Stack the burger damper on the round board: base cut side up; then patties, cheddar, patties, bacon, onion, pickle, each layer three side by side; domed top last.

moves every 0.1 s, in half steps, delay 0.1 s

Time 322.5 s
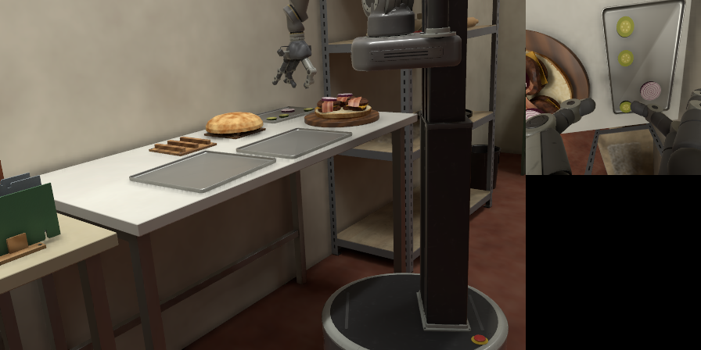C517 R531576805500600498447502585056t500459664i530625657m500538666r470625657e554444734

R463516573503564499500
R466526568502560501500
R471536559502552501500
R478536543502538501500
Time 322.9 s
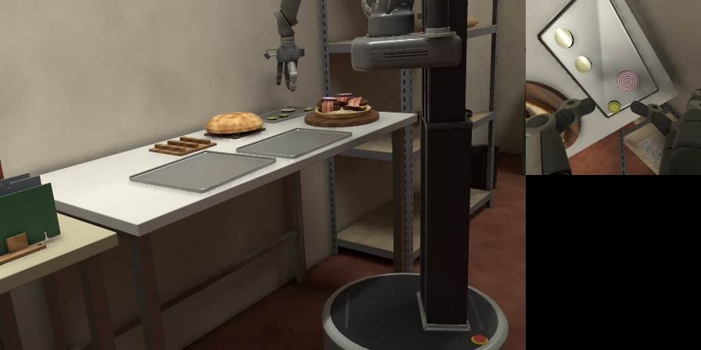C517 R522581821500600498493502600056t500459664i530625657m500538666r470625657e545461740

R485530526502522501500
R496518511502510501500
R501506503
hold
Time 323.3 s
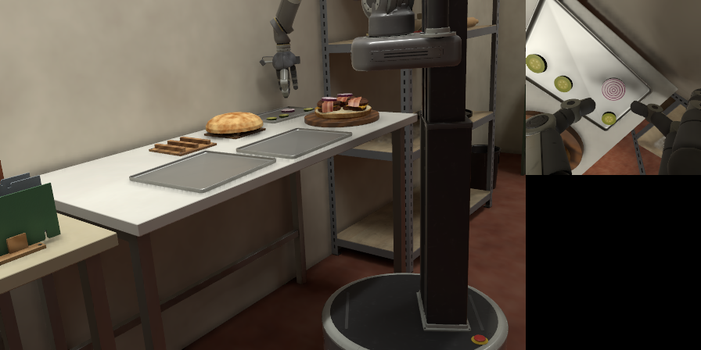C517 R519587827500600498513502599056t500459664i530625657m500538666r470625657e543473744

hold
R499520502502500501500
R499542502
R501560503
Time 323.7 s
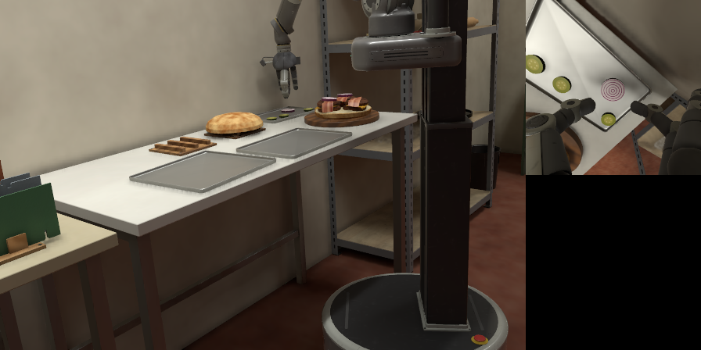C517 R519589828500600499513501599056t500459664i530625657m500538666r470625657e543473745

R501562503
R500550500
R500530500
R500514500
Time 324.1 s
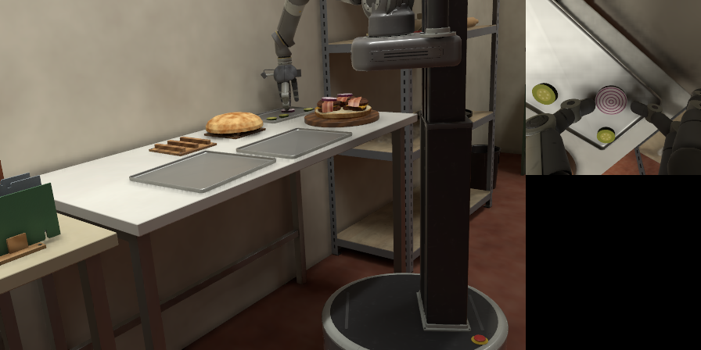C517 R519601828500600499513501599056t500459664i530625657m500538666r470625657e543482747

Rt500503497m500496494
R500506500t500506494m500495494
R500508500m500496495
R500508500t500502499i500499501m500499501r500498502
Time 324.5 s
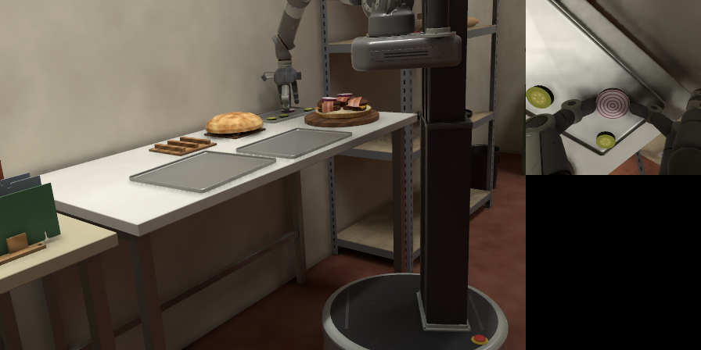C517 R519604828500600499513501599050t500462662i530625657m500535662r470625657e543484747

R500506500t500502500i500495504m500496501r500493506
R501506498i500491508m500496500r500493506
Rt500503500m500496499r500492506
Rt500503499i500492506m500496499r500492506
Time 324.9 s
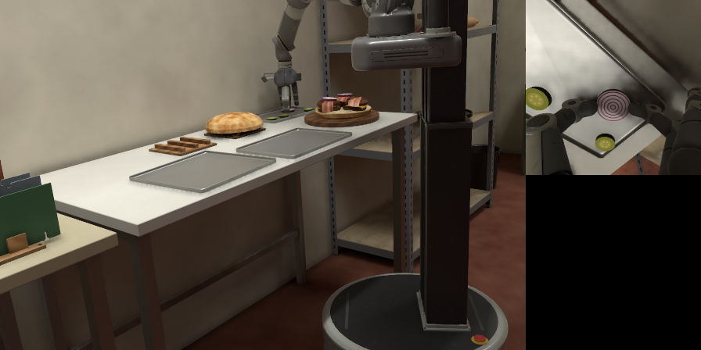C517 R519604828499600500513501599047t500463659i530620661m500533661r470620661e543484748

Rt500504497i500493505m500495497r500492506
Ri500494504r500492505
Ri500493504r500492505
Ri500493505m500496499r500492505
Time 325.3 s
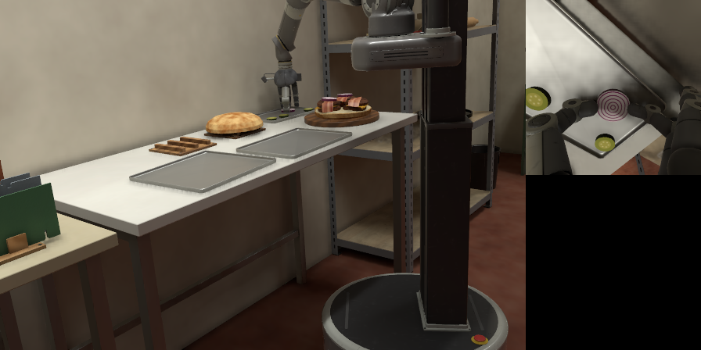C517 R519605828500600500513500599044t500464658i530613667m500532659r470612667e543484747

R499504497i500493505m500497499r500492505
R499502497i500494503m500497500r500492505
Rt500502500i500499500m500498500r500494503
R500502496r500497501
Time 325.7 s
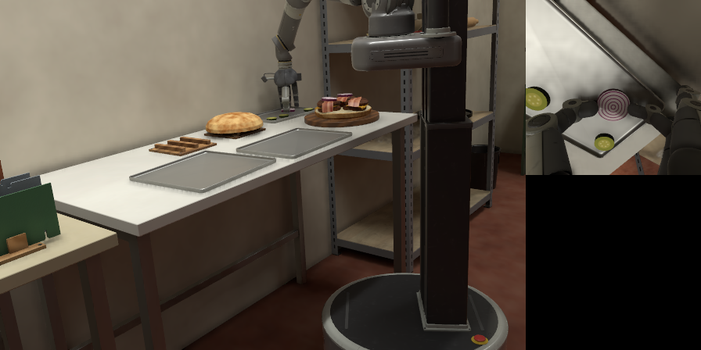C517 R519604829500600501513499599044t500465658i530609670m500532660r470608669e543483747

R500500496i500499500m500498499r500500499
Ri500500499r500502499
R499500497i500502499r500503499
R499498497t500501499r500503499
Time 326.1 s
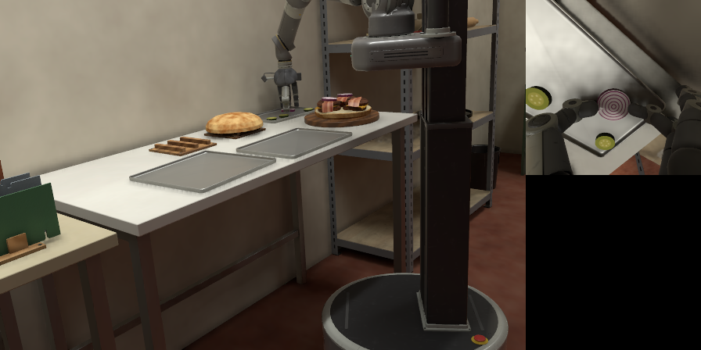C517 R519604828500600500513500599045t500465658i530608669m500533660r470608668e543483747

R500496500i500503499r500502499
R500496500i500502499r500502499
R500496500t500501500r500502499
R500494500i500501499
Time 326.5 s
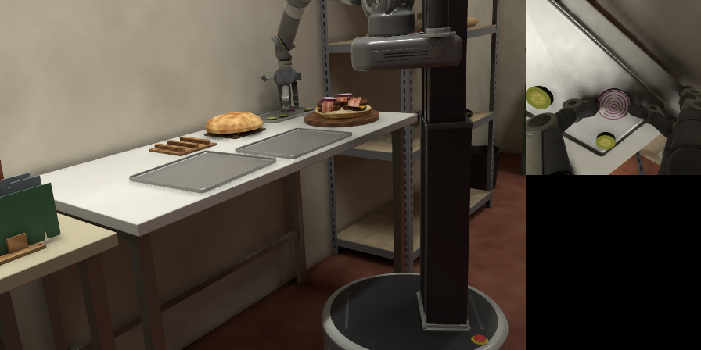C517 R519603828500600499513501599045t500465658i530613667m500533660r470612667e543483747

R500494500r500501499
R500494500r500502498
R500490500i500501499
R501482498r500500499
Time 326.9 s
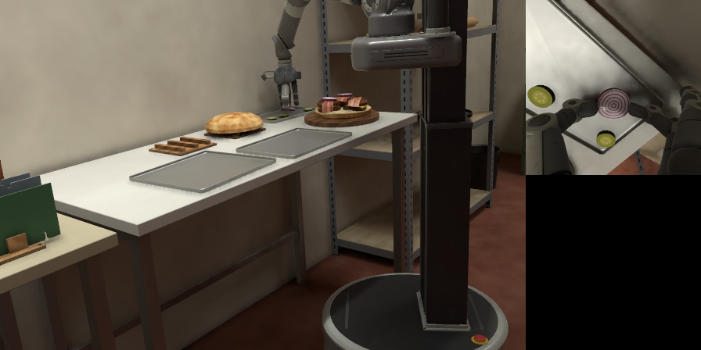C517 R519602828499600499513501599045t500464658i530613666m500533660r470614666e543482747

R501478498
R500476500
R500480500
R500488500r500501500
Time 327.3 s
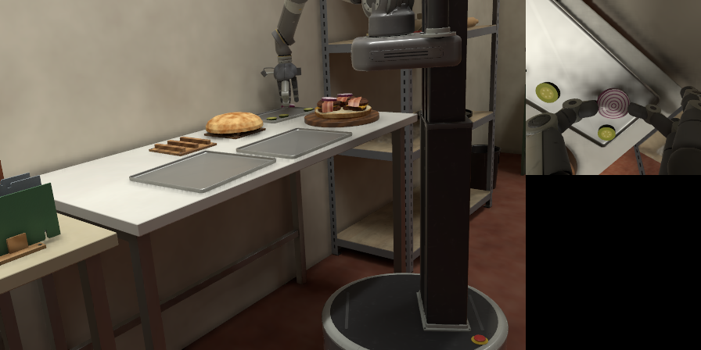C517 R519598828499600499513501599045t500464658i530614665m500533660r470613665e543479746

hold
hold
hold
R508484491
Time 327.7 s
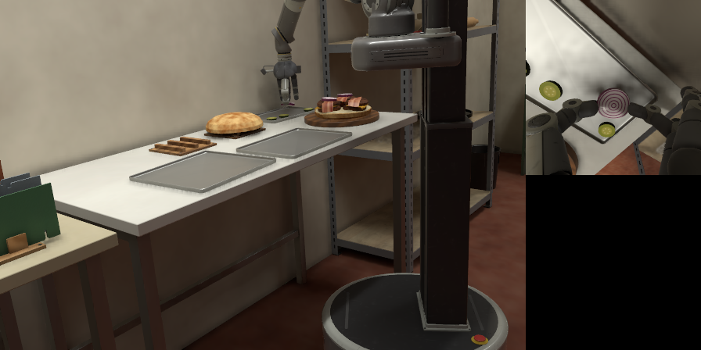C517 R519596828500600499513501599045t500465658i530614665m500533660r470615665e543478746

R517464478500504500500
R533448459500508500500m500499500e512416475
R547446442500510500500e517402466
R557456429500514500500e518404460
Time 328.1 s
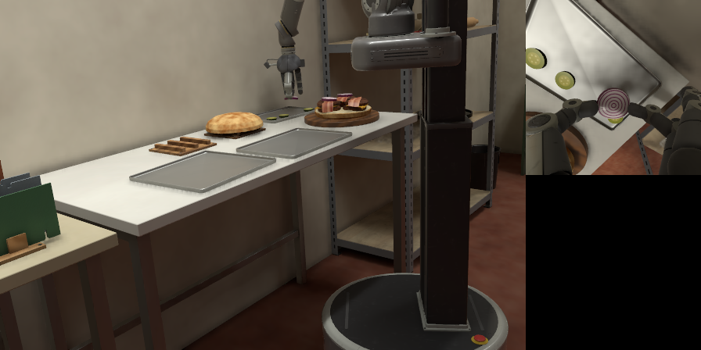C517 R524588822499600500517500598045t500465658i530614665m500533660r470615665e544467743

R562472420498516499500
R565480419498516499500
R565480419498516499500
R566480418498516499500
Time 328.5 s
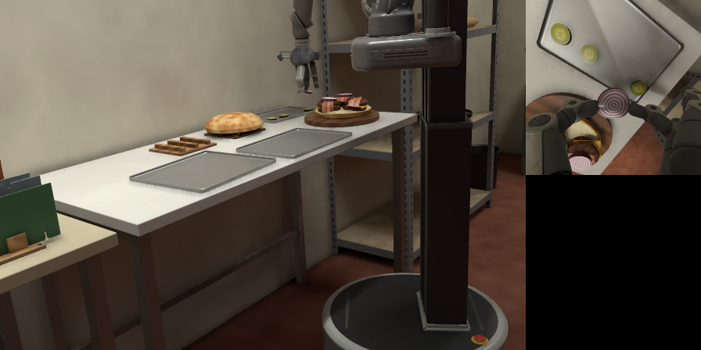C517 R538582805499600500529500596045t500465658i530614665m500533660r470615665e549447734

R566482418498516499500
R566482418498516499500
R566482420498516499500
R566482420498516499500
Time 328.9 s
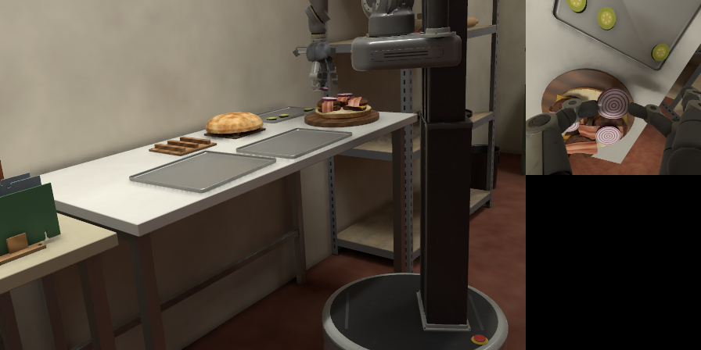C517 R552578786499600501540500591045t500465658i530614665m500533660r470615665e555434724

R565482419498516499500
R565482419498514499500
R565482419498514499500
R561482422497516498500
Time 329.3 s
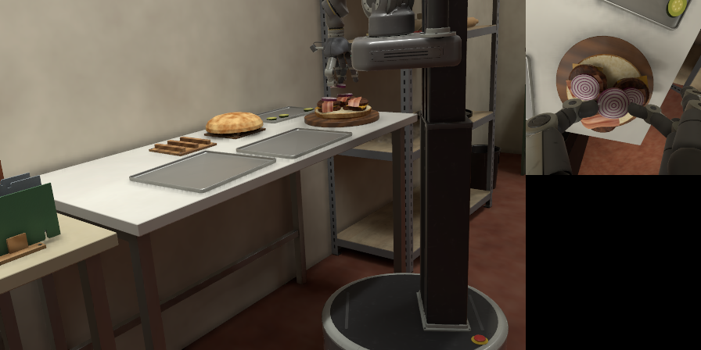C517 R567574768499600501551500586045t500465658i530614665m500533660r470615665e563423714

R556484431498514499500
R540496449498510499500
R524508470498506499500
R510508487
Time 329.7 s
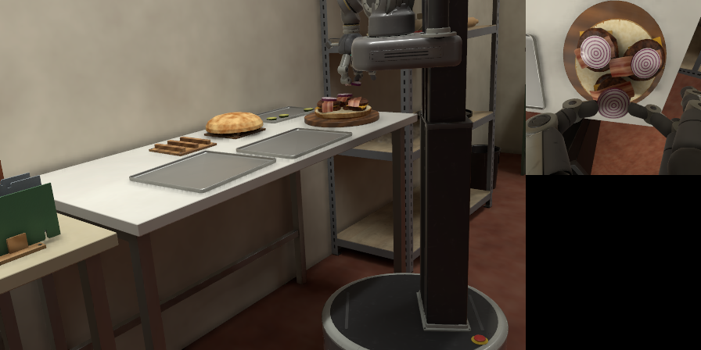C517 R577572754499600501559500581045t500465658i530614665m500533660r470615665e569416706

hold
R500500500
hold
hold
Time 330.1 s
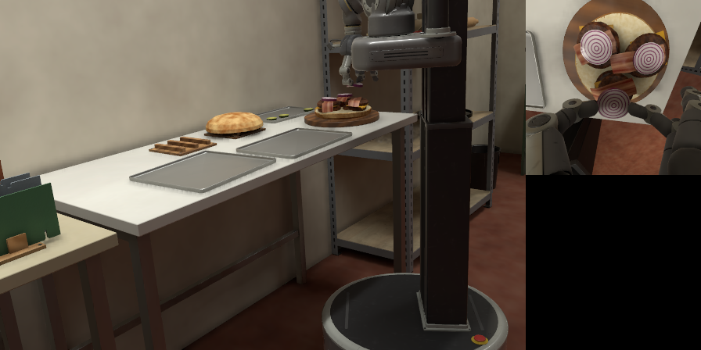C517 R578572754499600500559500581045t500465658i530614665m500533660r470615665e570417707

hold
hold
hold
R502518501501502498500
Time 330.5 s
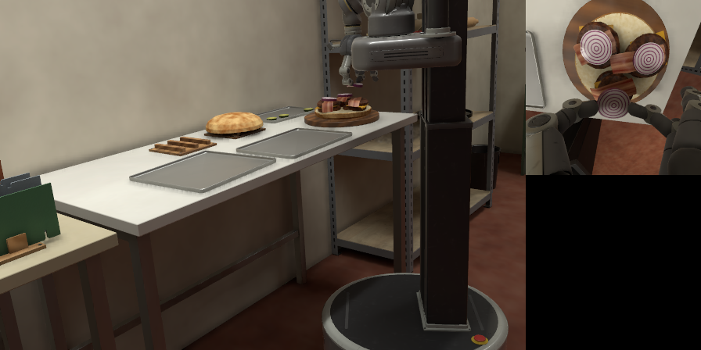C517 R578572754499600500559500581045t500465658i530614665m500533660r470615665e570417707

R504534500
R504542500498500499500
R503544502
R502536501
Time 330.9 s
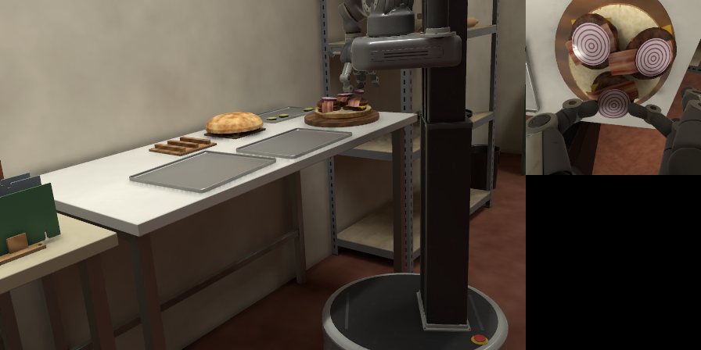C517 R579580754501600499560500580045t500465658i530614665m500533660r470615665e569420713

R500524500
R501510498
hold
Rt500500501i500503498m500500501r500502498
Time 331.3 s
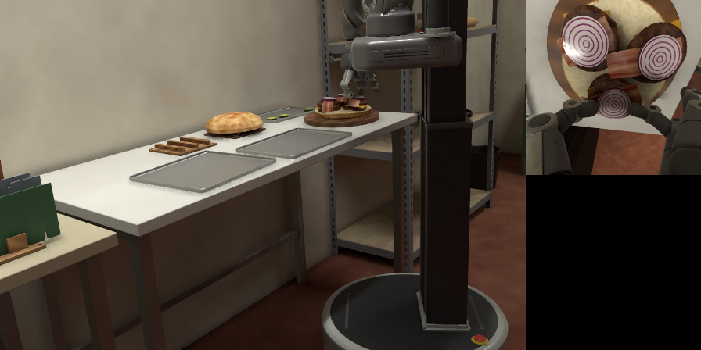C517 R579584754500600500559500580045t500465658i530614665m500533660r470615665e569424718

R500498500t500498503i500507494m500502503r500507495
R500496500t500497503i500510492m500504504r500510492
Rt500496503
hold
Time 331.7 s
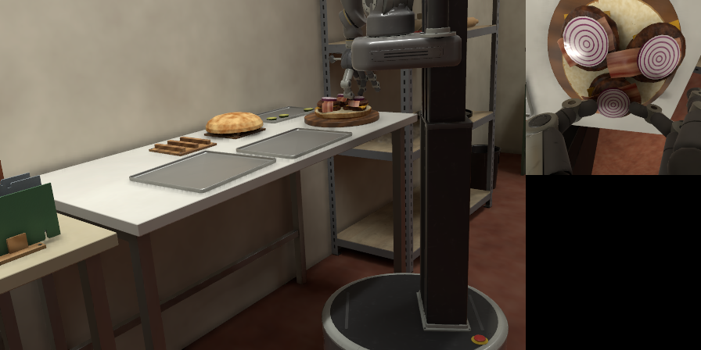C517 R579584754500600500560500580050t500462660i530622659m500536663r470623659e569423718

Rm500501501r500503497
hold
Rr500504496
R500496500
R498482499
R498464499502502501500t500503497m500496495r500503497
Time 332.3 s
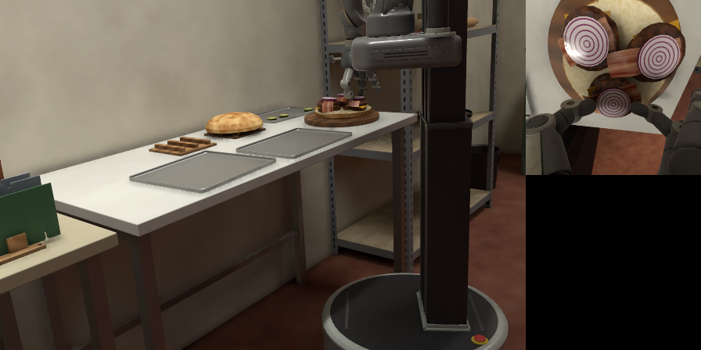C517 R579584754500600500560500580054t500460662i530624657m500537665r470622659e569423717

R498442499t500505496m500495496
R497430501r500503497
R485448505498506499500m500498499
R470476513498512499500t500502499
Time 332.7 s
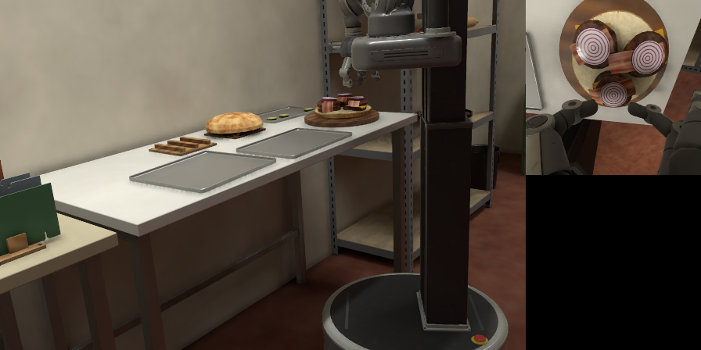C517 R578572754500600501560499580046t500464659i530624657m500533661r470621660e570416706

R444498525498522499500t500499502m500498499
R420510535498532499500t500500502i500498502m500495498r500502498
R400518542500538500500t500501500i500501500m500499500r500504496
R388520547502544501500t500501499i500499501m500497500r500504497
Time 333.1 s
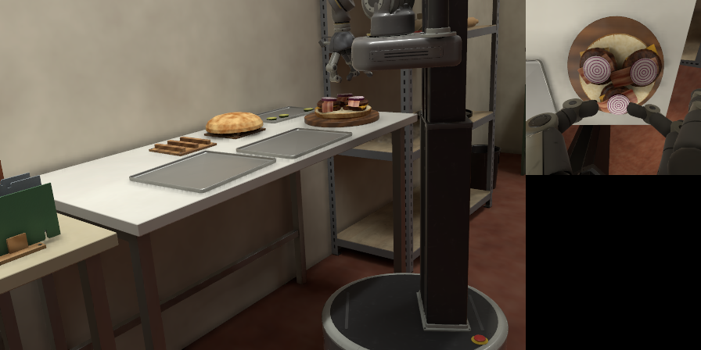C517 R567570759500600500573500568043t500464659i530624657m500531660r470620661e561418705

R384520549502546501500t500503497i500496503m500494498r500501499
R384518549501544503500t500501499i500501499m500502500r500504496e427548511
R387518548501544503500i500504496m500504501e430550510
R387518548502546501500i500503497e429556508
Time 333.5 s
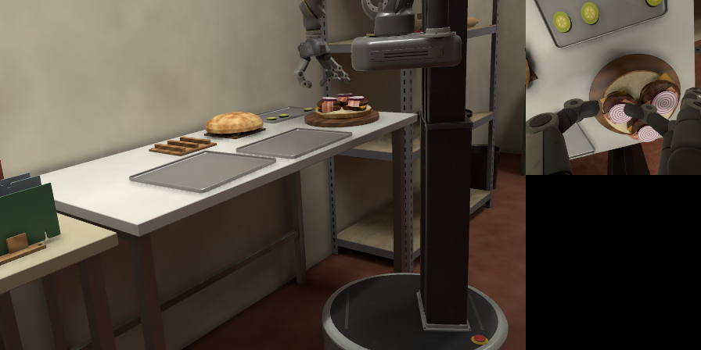C517 R541574770500600500592500540037t500467657i530619662m500527659r470622659e543428708

R384520549502546501500i500505496e428562505
R388522547501544503500
R396528544501542503500i500505496
R411536539502536501500i500503497
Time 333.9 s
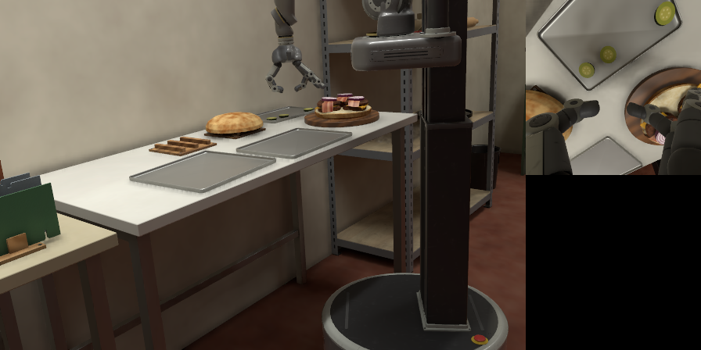C517 R516579781500600499600500506041t500466657i530622659m500531660r470625657e527442709

R438538527502524501500i500501499
R466534515502514504500
R488518509
hold
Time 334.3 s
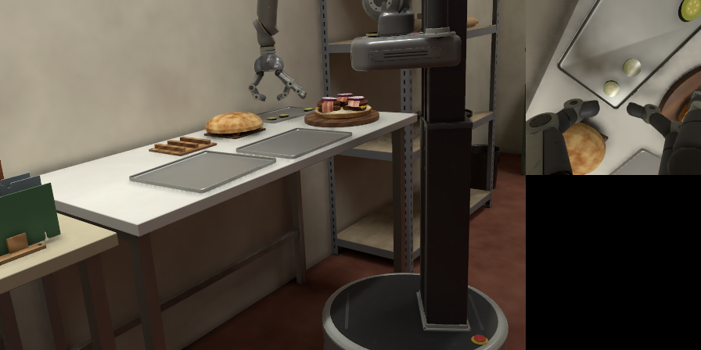C517 R501587787500600500599500485042t500466657i530625657m500531660r470625657e518456711

hold
R501500498500500500500
hold
hold
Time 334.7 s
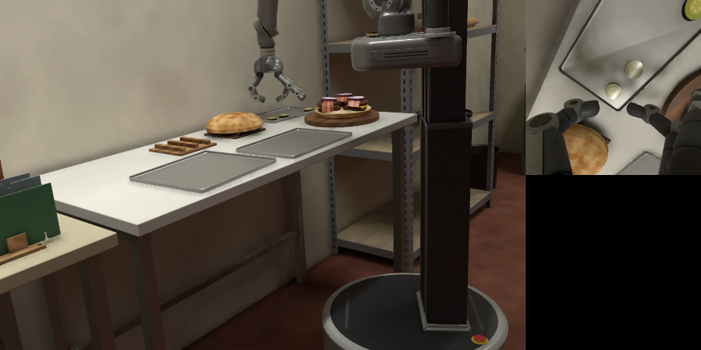C517 R501587787499600500599501485042t500466657i530625657m500531660r470625657e518456712

R501514498500504500500
R501530498500508500500
R502548497500512500500
R502558497500514500500
